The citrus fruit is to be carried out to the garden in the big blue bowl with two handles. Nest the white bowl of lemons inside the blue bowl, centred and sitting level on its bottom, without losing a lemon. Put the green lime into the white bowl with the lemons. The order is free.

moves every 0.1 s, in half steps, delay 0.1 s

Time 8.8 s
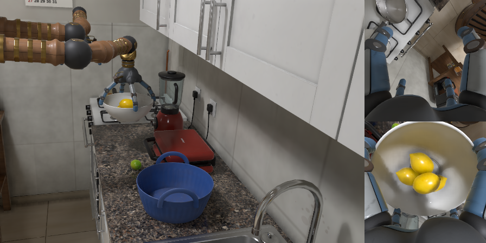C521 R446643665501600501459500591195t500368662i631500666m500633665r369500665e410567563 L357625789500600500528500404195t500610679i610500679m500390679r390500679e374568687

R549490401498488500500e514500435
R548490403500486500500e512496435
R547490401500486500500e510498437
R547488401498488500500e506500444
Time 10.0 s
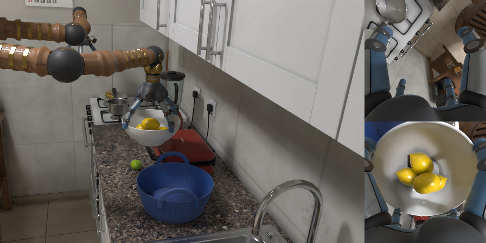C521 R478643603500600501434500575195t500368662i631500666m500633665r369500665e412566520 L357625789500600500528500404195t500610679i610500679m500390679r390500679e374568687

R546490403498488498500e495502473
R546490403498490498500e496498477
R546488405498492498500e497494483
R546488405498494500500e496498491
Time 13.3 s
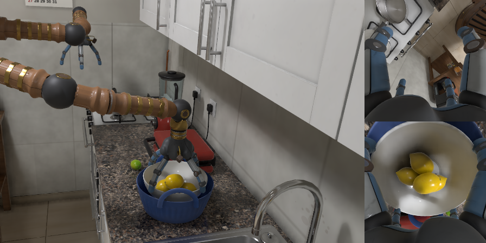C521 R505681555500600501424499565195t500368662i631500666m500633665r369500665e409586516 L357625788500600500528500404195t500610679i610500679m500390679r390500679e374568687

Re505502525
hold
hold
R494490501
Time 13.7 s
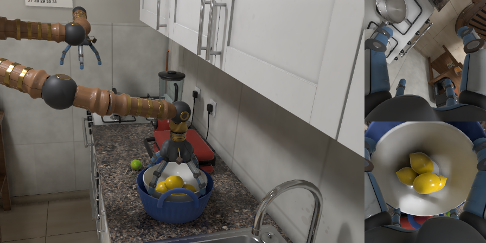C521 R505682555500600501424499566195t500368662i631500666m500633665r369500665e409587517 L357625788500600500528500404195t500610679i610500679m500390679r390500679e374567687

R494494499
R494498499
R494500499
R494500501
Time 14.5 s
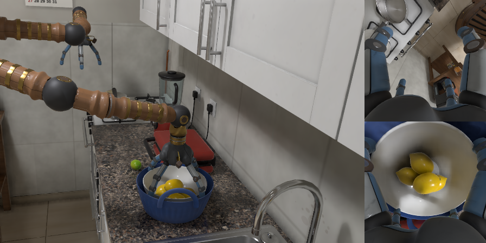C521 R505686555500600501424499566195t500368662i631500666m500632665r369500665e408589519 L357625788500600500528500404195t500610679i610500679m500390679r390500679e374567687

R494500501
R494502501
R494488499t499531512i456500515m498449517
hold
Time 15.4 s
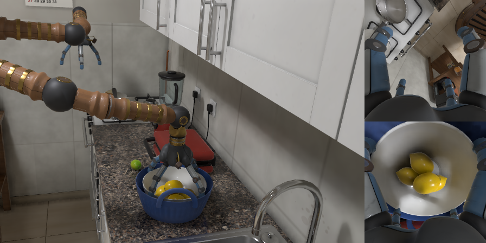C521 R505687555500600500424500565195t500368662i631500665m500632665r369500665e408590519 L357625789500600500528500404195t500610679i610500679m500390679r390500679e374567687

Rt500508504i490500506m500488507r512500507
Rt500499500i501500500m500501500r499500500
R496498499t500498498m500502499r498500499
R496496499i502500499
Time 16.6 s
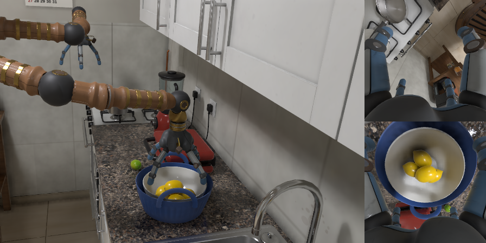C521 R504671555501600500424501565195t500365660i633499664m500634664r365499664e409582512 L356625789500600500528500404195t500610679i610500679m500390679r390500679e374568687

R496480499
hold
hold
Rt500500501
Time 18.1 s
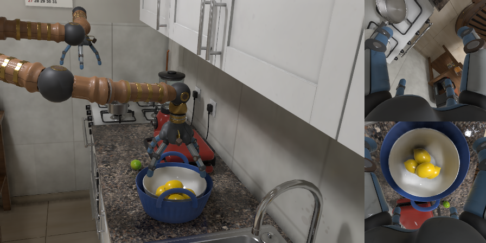C521 R503664558501600500424500565195t500372667i628500667m500629667r371500667e409579509 L357625789500600500528500404195t500610679i610500679m500390679r390500679e374568687

R445484555t500512508i491500506m500491506e497498493
R437490566501496496500t500509506i490500506m500489507r510500506e496496487
R432496571502494490500t500508505i488500507m500488507r513500507e495504483
R429500574504492489500t500507504i488500505m500488506r513500506e495508485
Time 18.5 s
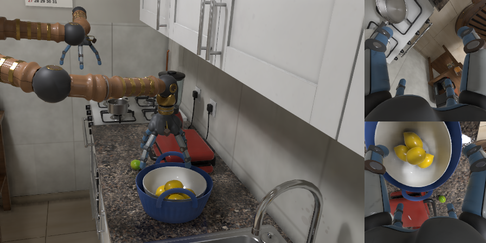C521 R492662570504600500423503564195t500384676i617500674m500618674r381500674e408578505 L357625789500600500528500404195t500610679i610500679m500390679r390500679e374568687

R429500576505492487500t500508503i489500504m500489504r511500504
R429500574505492487500t500507501i490500501m500490502r509500502
R429498574505492487500t500506501i488500501m500489501r511500501
R430500572504492489500t500504500i488500500m500488500r512500500e502506511
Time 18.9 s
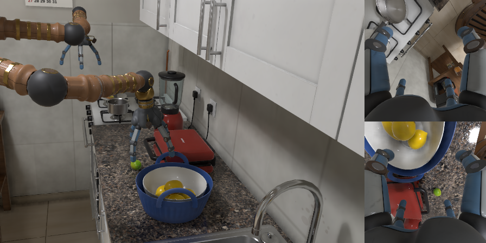C521 R475662589517599503420512559187t500395679i601500679m500602679r398500679e406580500 L357625789500600500528500404195t500610679i610500679m500390679r390500679e374568687

R430500572505492487500t500505500i489500500m500489500r511500500e505504517
R432502573503492486500t500509500i489500500m500489500r511500500e505512525
R431506575503492486500t500509500i489500500m500489500r511500500e508514534
R434518573503492486500t500509500i489500500m500489500r511500500e507520538
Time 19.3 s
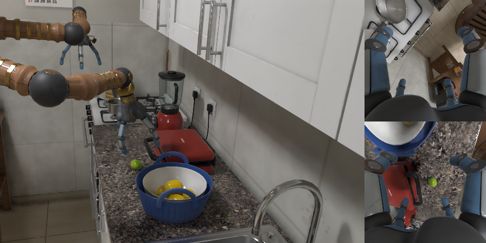C521 R463663604526596506419518556167t500403679i588500679m500589679r410500679e406580502 L357625789500600500528500404195t500610679i610500679m500390679r390500679e374568687

R441534568505492487500t500509500i489500500m500489500r511500500e505530542
R452554560505494487500t500509500i488500500m500488500r512500500e501540541
R465570548503494486500t500509500i488500500m500488500r512500500e497548538
R480572531502494488500t500509500i488500500m500488500r512500500e495546530
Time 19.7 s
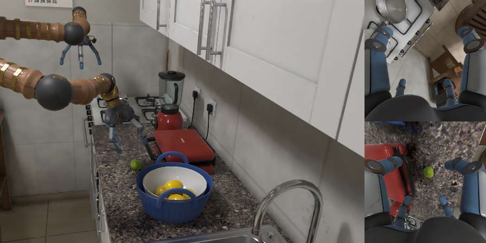C521 R451675620537592510419527551138t500416679i572500679m500573679r426500679e407589512 L357625789500600500528500404195t500610679i610500679m500390679r390500679e374568687

R493564515504494491500t500510500i488500500m500488500r512500500
R499548504t500510500i488500500m500488500r512500500
R500532500t500510500i488500500m500488500r512500500
R500516498t500511500i488500500m500488500r512500500
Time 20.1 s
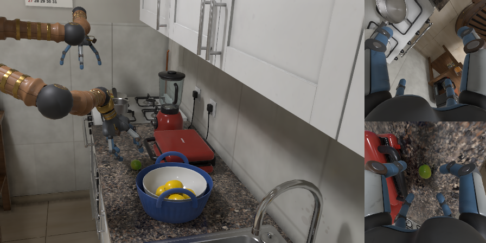C521 R450685623540591512418530549114t500427679i560500679m500561679r439500679e406595514 L357625789500600500528500404195t500610679i610500679m500390679r390500679e374568687

Rt500512500i487500500m500488500r512500500
Rt500512500i488500500m500487500r513500500
Rt500513500i494500500m500494500r506500500
Rt500513500i496500500m500495500r505500500
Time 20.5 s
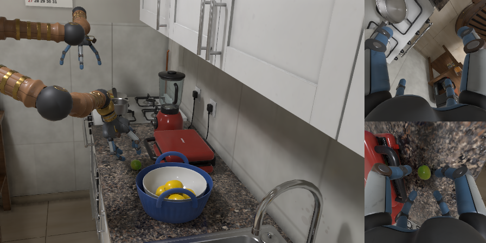C521 R451687623540591512418530550081t500444679i545500679m500545679r455500679e405596514 L357625789500600500528500404195t500610679i610500679m500390679r390500679e374568687

Rt500513500r503500500
R501498496t500508497i487500496m500486496r514500496
R501498494t500503500i499500500m500499500r501500500
Rt500501500
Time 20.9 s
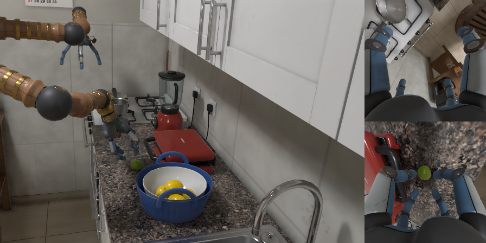C521 R451687622540591512418530550061t500457678i537500677m500537677r463500677e405596514 L357625789500600500528500404195t500610679i610500679m500390679r390500679e374568687

hold
hold
R504510501
R512524502
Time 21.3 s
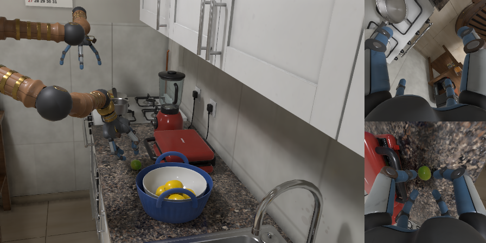C521 R451687622540591512418530550066t500457679i542500679m500543679r457500679e405596514 L357625789500600500528500404195t500610679i610500679m500390679r390500679e374568687

R518538503
R522548504
R520548504
R518538503500500498500
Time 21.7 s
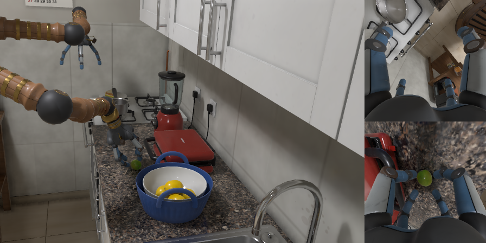C521 R456698624540591512418529549066t500457679i542500679m500543679r457500679e404601518 L357625789500600500528500404195t500610679i610500679m500390679r390500679e374568687

R512528502
R508520501
R502510498
hold
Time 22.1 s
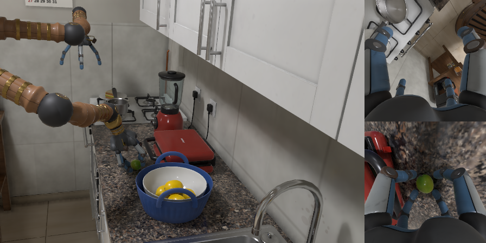C521 R459703624540591512418530549066t500457679i542500679m500543679r457500679e404604521 L357625789500600500528500404195t500610679i610500679m500390679r390500679e374568687

R498498498
hold
Rt500503500i497500500m500497500r503500500
Rt500508500i491500500m500491500r509500500
Rt500512500i487500500m500487500r513500500
Rt500512500i487500500m500487500r513500500
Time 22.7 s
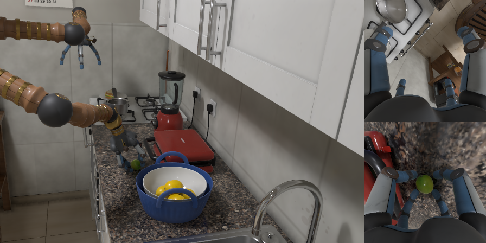C521 R459703624541591512418530549056t500462679i537500679m500538679r462500679e403604521 L357625789500600500528500404195t500610679i610500679m500390679r390500679e374568687

Rt500506500i498500499m500498499r505500499
Rt500505496i494500496m499491495r508500495
Rt500510494i486500492m499482491r516500491
Rt500513492i482500490m499477488r520499489
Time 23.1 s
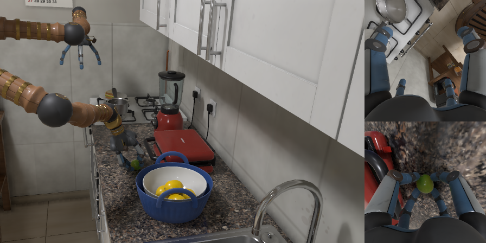C521 R459703624541591512419530550049t500466680i531500679m501535680r467501680e403604521 L356625789500600500528500404195t500610679i610500679m500390679r390500679e374568687

R498494498i483500492m499479490r519499491
R491480496e506486501
R481460492
R473436491i485500493
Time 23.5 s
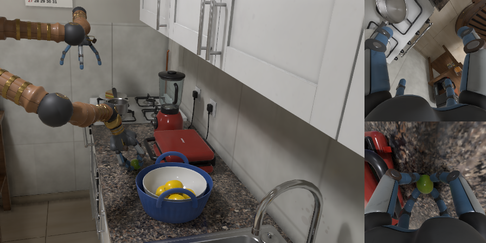C521 R457700624541591512418530549046t500467678i530500677m501533678r468500678e404601519 L357625789500600500528500404195t500610679i610500679m500390679r390500679e374568687

R471416491500502502500
R481400492499504506500
R491392496498506510500e519440497
R503390494498508512500e520434504
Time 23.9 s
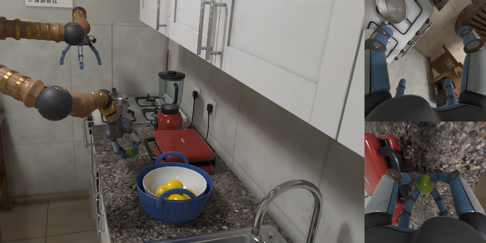C521 R453681623539591511419528551047t500467678i530500677m501533678r468500678e407591514 L356625789500600500528500404195t500610679i610500679m500390679r390500679e374568687

R515392486497508514500
R533408465497508516500
R553428445497508516500
R568452429497508516500
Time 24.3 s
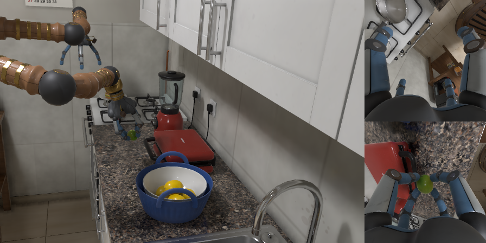C521 R458660617530595507420521556047t500467678i530500677m501533678r468500678e409580511 L357625789500600500528500404195t500610679i610500679m500390679r390500679e374568687

R575472422497508514500e501480486
R578486421497508514500e500486490
R577492423498508512500m498480490e500494498
R575496422498508512500e501498504
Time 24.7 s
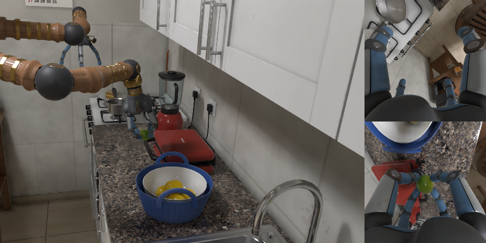C521 R472655603521598504421514560047t500467678i530500677m501533678r468500678e409576507 L357625789500600500528500404195t500610679i610500679m500390679r390500679e374568687

R576496420498508512500e504496513
R576496420498508512500e507498526
R575500422498508512500e509498538
R568514431496508509500
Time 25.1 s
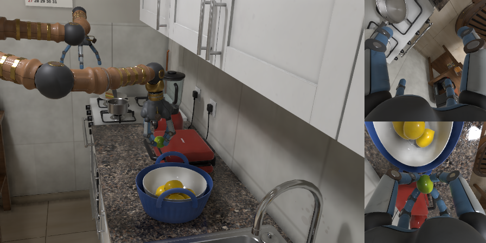C521 R489655585510599502423507564047t500467678i530500677m500533678r468500678e409575508 L357625789500600500528500404195t500610679i610500679m500390679r390500679e374568687

R560526438496508509500
R543546453497508508500
R526562470497506506500i486500494m498480491r518501491
R510560488
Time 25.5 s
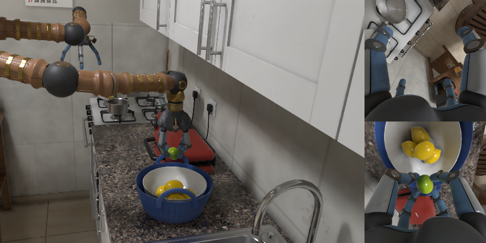C521 R503663570500600501427500569047t500467678i530500677m500533678r468500678e411580522 L357625789500600500528500404195t500610679i610500679m500390679r390500679e374568687

R501544496
R496524499
R494508499
hold
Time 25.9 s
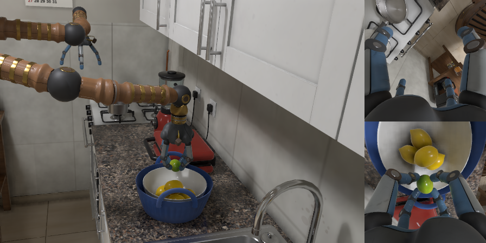C521 R505672569500600500428500569047t500467678i530500677m501533678r468500678e411583524 L357625789500600500528500404195t500610679i610500679m500390679r390500679e374568687

hold
hold
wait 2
R494496501
hold
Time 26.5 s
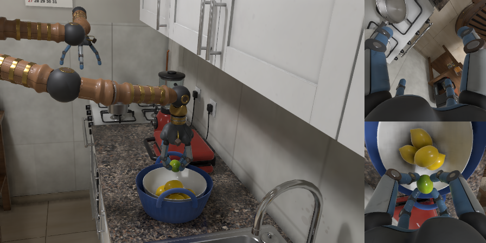C521 R505672570500600500428500569047t500467678i530500677m501533678r468500678e411583524 L357625789500600500528500404195t500610679i610500679m500390679r390500679e374568687

hold
R496514499
R496532499
R494546499e500518545
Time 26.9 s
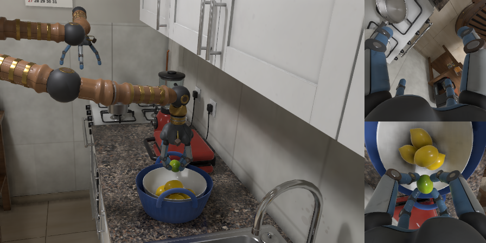C521 R504674570500600500428500569047t500467678i530500677m501533678r468500678e410585526 L357625789500600500528500404195t500610679i610500679m500390679r390500679e374568687

R494550499
R496540499t500513494i487500494m497480490r518500492
R494530499
R494522499
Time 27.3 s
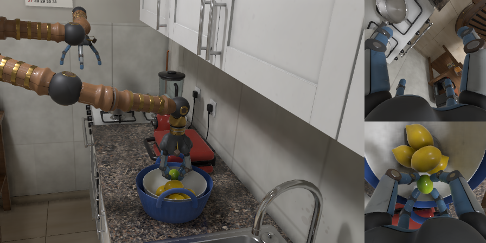C521 R504684570500600500428500569047t500467678i530500677m500533678r468500678e410588530 L357625789500600500528500404195t500610679i610500679m500390679r390500679e374567687

R494518497
R494508497
hold
hold
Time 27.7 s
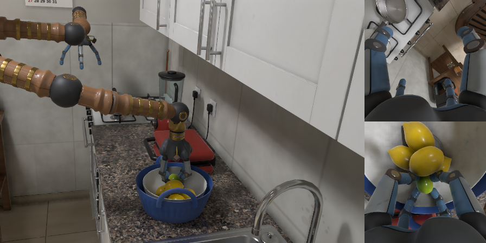C521 R504688570500600500428500569046t500467678i530500677m500533678r468500678e409591532 L357625789500600500528500404195t500610679i610500679m500390679r390500679e374567687

hold
hold
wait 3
R492486499t500507497i493500497m498489495r509500496
R492472499t500501500i499500500m500499500r501500500
